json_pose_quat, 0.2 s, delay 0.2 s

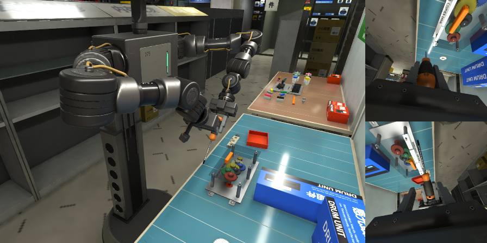R 435 -94 266, 0 71 -71, -100 0 0, 55. L 434 -11 230, -1 -67 -74, 100 0 -1, 33. Base. Camera 706 -769 661, -44 78 -45, 87 50 2
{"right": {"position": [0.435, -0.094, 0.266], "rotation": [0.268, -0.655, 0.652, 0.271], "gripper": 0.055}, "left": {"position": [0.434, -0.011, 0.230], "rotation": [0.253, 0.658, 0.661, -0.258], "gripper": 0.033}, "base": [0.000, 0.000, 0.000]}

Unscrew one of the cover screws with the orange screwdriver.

{"right": {"position": [0.431, -0.099, 0.268], "rotation": [0.272, -0.653, 0.654, 0.267]}, "left": {"position": [0.430, -0.015, 0.232], "rotation": [0.254, 0.659, 0.660, -0.255], "gripper": 0.001}, "base": [-0.066, 0.006, -0.198]}
